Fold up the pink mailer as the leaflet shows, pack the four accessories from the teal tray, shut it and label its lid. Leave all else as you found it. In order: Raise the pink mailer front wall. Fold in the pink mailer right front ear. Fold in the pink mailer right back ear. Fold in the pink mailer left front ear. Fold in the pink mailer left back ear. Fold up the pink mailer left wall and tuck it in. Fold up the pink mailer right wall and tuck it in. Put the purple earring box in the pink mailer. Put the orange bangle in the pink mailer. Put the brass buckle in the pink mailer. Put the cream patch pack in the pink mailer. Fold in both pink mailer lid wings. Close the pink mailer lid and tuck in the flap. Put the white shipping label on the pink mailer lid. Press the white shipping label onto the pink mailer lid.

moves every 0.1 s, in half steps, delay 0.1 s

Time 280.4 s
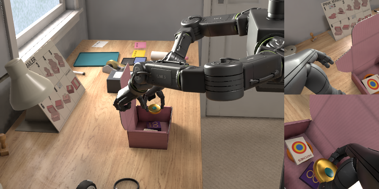C525 R510684614508600501400508494048t512508604i520567605m505568605r491536547l482535542e558622685 L489654559522590538596486477065t512500605i520422606m505422605r492466555l482467550e550597480

R503566500498500513500e509544491
R503554502 L502498501502500501500
R503542502
R503536502
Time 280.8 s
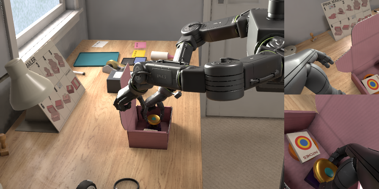C525 R509695613501600500400501494048t512508604i520567605m505568605r491536547l482535542e559629683 L489654560522590538596486477065t512500605i520422606m505422605r492466555l482467550e550597480

R502522501
hold
hold
hold
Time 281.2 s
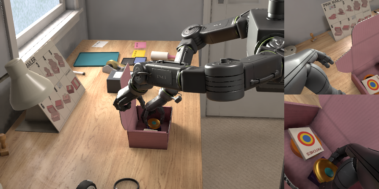C525 R509700613500600500400500494048t512508604i520567605m505568605r491536547l482535542e559632682 L489654560522590539596487477065t512500605i520422606m505422605r492466555l482467550e550597480

hold
hold
L502498504
R502498504 L504498505
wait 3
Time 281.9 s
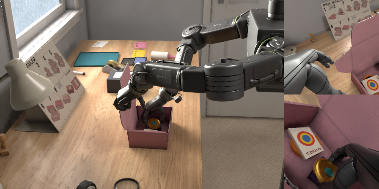C525 R509700613500600500400500494048t512508604i520567605m505568605r491536547l482535542e559632683 L489654560522590539596487477065t512500605i520422606m505422605r492466555l482467550e550597480

hold
R502500501t501514499i499494500m500494499 Lt500495500i500504500m500505500
Rt500499500i500499500m500499500
Ri500501500m500501500 Li500504500m500505500
Rt500499500i500502500m500501500 L502500501t500496500i500504500m500503500
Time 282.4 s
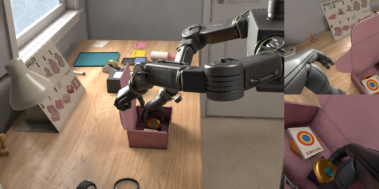C525 R509700614500600500400500494050t512506604i520568605m505569605r491536547l482535542e560632683 L490654560522590539596487477058t512496605i520425606m505426605r492466555l482467550e550597480

Rt500499500i500502500m500502500 Lt500496500i500501500
Rt500498500i500503500m500503500 Lt501484499i499507500m500508499r500500498l500500499
Rt500494500i500508500m500508500r500500502l500499503 Lt500498500i500501500m500501500r500501500l501500500
Rt501495500r500499503l500499502 Lt500503500i500501500l501500500
